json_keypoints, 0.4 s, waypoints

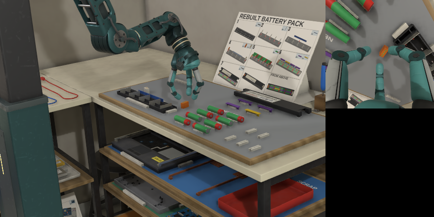R 478 26 65, 0 0 -100, -20 98 0, 42, tips 0 -30 152, 25 15 153, -25 15 153. Base. Camera -549 -1343 594, 53 79 -32, 81 -58 -6
{"arm": {"points": [478.8, 25.4, 184.9, 484.6, -5.0, 64.9, 471.9, 56.0, 65.0], "thumb": [0.0, -29.7, 152.4], "index": [25.4, 14.7, 152.7], "middle": [-25.5, 14.7, 152.5]}, "base": [0.0, 0.0, 0.000]}

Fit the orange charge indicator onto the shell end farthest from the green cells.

{"arm": {"points": [478.3, 25.1, 157.2, 484.3, -5.3, 37.2, 471.4, 55.5, 37.2], "thumb": [0.0, -29.8, 152.4], "index": [24.6, 14.2, 152.7], "middle": [-24.6, 14.2, 152.5]}}
